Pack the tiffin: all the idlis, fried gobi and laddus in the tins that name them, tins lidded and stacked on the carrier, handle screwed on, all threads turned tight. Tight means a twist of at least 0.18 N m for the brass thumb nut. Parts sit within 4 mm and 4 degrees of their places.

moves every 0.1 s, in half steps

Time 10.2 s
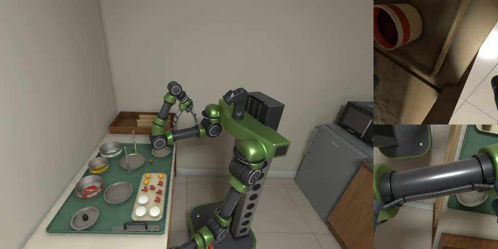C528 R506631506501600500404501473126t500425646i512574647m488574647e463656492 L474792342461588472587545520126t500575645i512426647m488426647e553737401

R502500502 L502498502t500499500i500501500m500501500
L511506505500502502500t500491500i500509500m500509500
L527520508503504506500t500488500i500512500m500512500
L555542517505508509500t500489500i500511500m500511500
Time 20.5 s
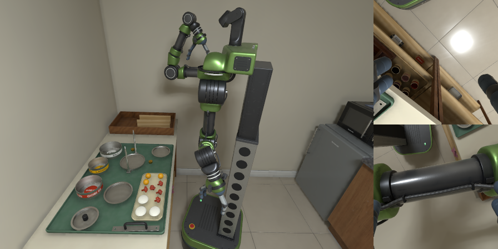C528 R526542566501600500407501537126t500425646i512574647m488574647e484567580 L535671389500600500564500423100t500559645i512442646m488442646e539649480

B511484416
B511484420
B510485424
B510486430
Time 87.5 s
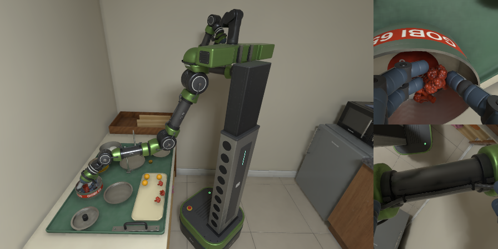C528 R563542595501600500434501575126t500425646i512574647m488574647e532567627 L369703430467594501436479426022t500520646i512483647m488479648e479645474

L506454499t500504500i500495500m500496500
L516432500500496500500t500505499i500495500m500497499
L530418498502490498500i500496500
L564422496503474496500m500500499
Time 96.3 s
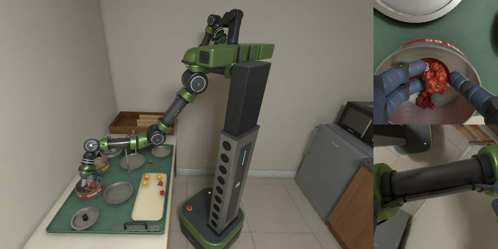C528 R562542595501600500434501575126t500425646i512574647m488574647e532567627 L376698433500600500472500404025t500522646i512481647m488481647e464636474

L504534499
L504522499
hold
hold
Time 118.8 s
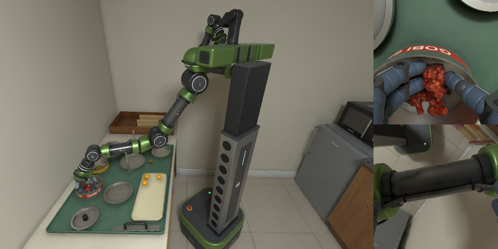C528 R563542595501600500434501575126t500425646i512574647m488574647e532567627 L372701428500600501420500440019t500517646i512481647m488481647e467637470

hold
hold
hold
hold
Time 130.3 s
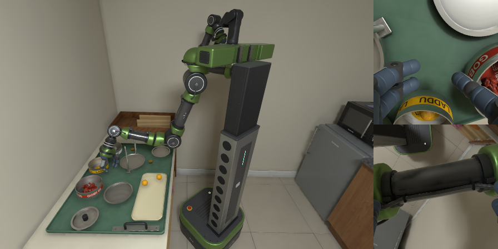C528 R563542595501600500434501575126t500425646i512574647m488574647e531567627 L396689460499600500449500414036t500527646i512474647m488474647e487649486

L652498445500492498500
L656498459500492500500
L659496469
L660496475500494498500
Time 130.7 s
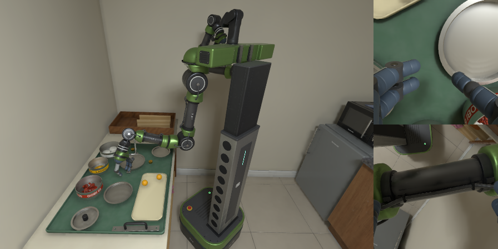C528 R563542595501600500434501575126t500425646i512574647m488574647e531567627 L419689454499600500453500412036t500527646i512474647m488474647e507653487

L659498479500494498500
L651508484500494498500
L637520486500494500500
L602534491
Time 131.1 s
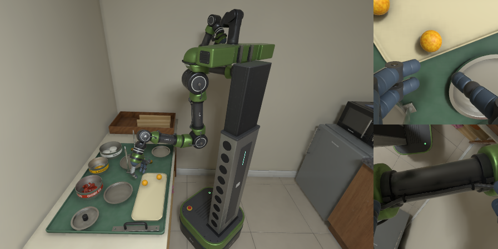C528 R563542595501600500434501575126t500425646i512574647m488574647e531567627 L441691451499600500455500411036t500527646i512474647m488474647e527653493

L562542494
L530534498
L512522498
hold
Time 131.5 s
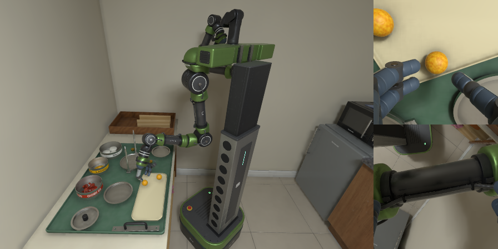C528 R563542595501600499434501575126t500425646i512574647m488574647e532567627 L446696450499600500456500410036t500527646i512474647m488474647e534652496

hold
hold
hold
L500514498500500498500t500504500i500496500m500496500
L497530496t500506500i500494500m500494500
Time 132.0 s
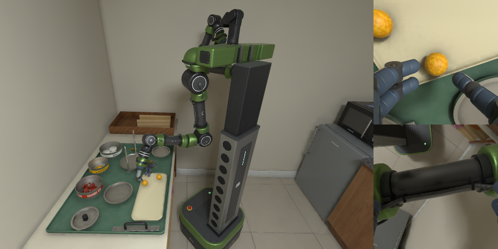C528 R563542595501600500434501575126t500425646i512574647m488574647e531567627 L446697450500600500456500410040t500529646i512472647m488472647e534652496

L497546496
L500552498
L502550498
L502542500
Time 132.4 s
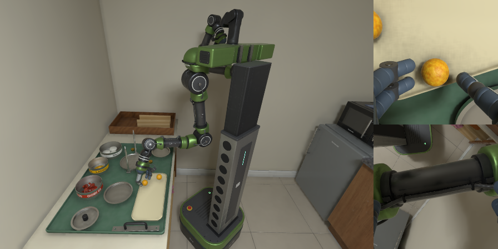C528 R563542595501600500434501575126t500425646i512574647m488574647e532567627 L446704450501600500456500410048t500533646i512468647m488468647e534652496

hold
L502514500
hold
hold
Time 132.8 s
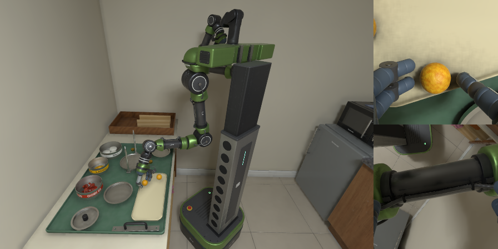C528 R563542595501600500434501575126t500425646i512574647m488574647e531567627 L446707450500600500456500410048t500533646i512468647m488468647e534652496

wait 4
L500500498
hold
hold
hold
Lt500496500i500505500m500505500
Lt500495500i500506500
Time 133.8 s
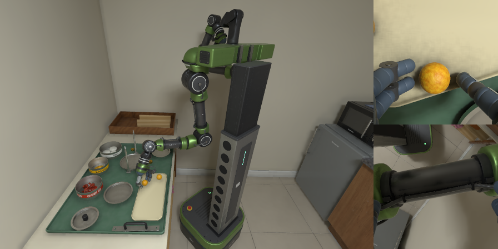C528 R563542595501600500434501575126t500425646i512574647m488574647e531567627 L446707450500600500456500410048t500533646i512468647m488468647e534652496

Lt500495500m500506500
Lt500495500i500506500m500506500
Lt500495500i500506500m500506500
Lt500495500i500506500m500506500
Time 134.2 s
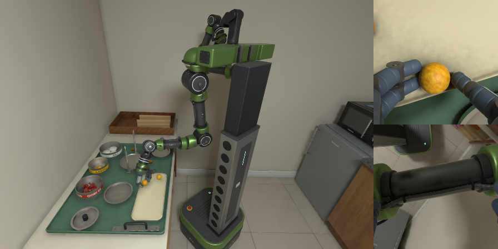C528 R563542595501600500434501575126t500425646i512574647m488574647e531567627 L446707450500600500456500410033t500526646i512476647m488476647e534652496

Lt500495500i500506500m500506500
Lt500498500i500506500m500506500
Lt500498499i500502499m500502499
Lt500496499i500503499m500502499
L502496498i500502499
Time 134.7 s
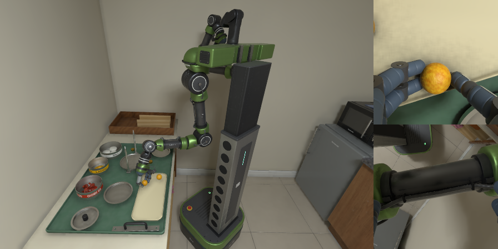C528 R563542595501600500434501575126t500425646i512574647m488574647e531567627 L446707450500600500456500410028t500524646i512480647m488479647e534652496

L502478498t500496499i500502499
L500458498
L494442499
L480436499500498500500
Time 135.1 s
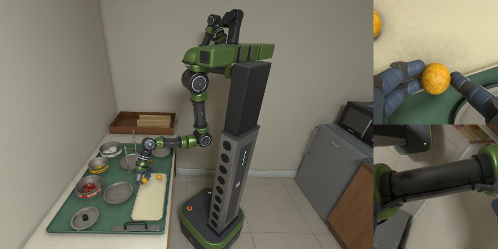C528 R563542595501600500434501575126t500425646i512574647m488574647e531567627 L445701450500600500456500410027t500523645i512479647m488479647e534652496

L449442495498496500500
L414452491494492501500
L382466490492490503500
L359476488492488503500
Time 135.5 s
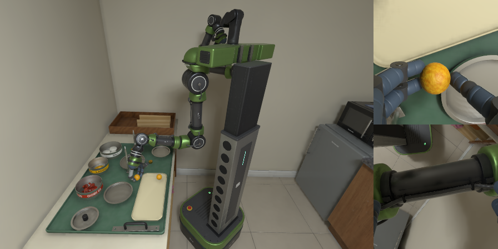C528 R563542595501600499434501575126t500425646i512574647m488574647e532567627 L433695449500600497460497409027t500523645i512479647m488479647e524654492

L347480488492486503500
L341482489490486503500
L342482497490486503500
L342482509491486505500
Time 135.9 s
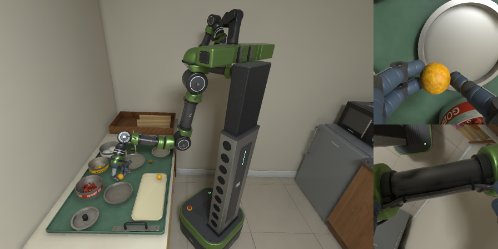C528 R562542595501600500434501575126t500425646i512574647m488574647e532567627 L409693447499600493466493406027t500523645i512479647m488479647e501653486

L346480529491486505500
L351480548491486505500
L360482571490486503500
L368482588490488503500
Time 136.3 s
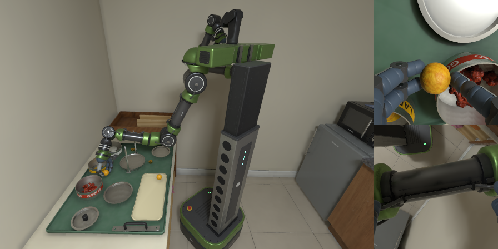C528 R562542595501600500434501575126t500425646i512574647m488574647e532567627 L386690454498599488474488404027t500523645i512479647m488479647e480646485

L376482599491488505500
L381482603491488505500
L386482602491488505500
L394482597490488503500
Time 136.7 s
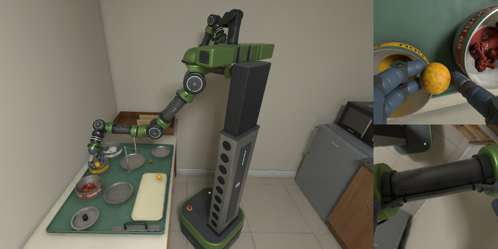C528 R562542595501600500434501575126t500425646i512574647m488574647e532567627 L369689468497599483479483404027t500523645i512479647m488479647e461636491

L412484582492490503500
L434486563
L463490539498496502500
hold
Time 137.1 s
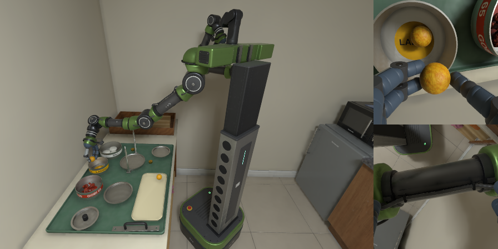C528 R562542595501600500434501575126t500425646i512574647m488574647e532567627 L357687479497598479484479404027t500523645i512479647m488479647e447623497

hold
L500496502
hold
hold
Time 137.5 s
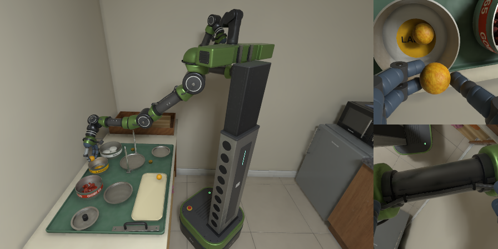C528 R563542595501600500434501575126t500425646i512574647m488574647e532567627 L356687480497598480484479403027t500523645i512479647m488479647e446621498

hold
L504508499502502514500
L508518501504506528500
L512536500505508540500
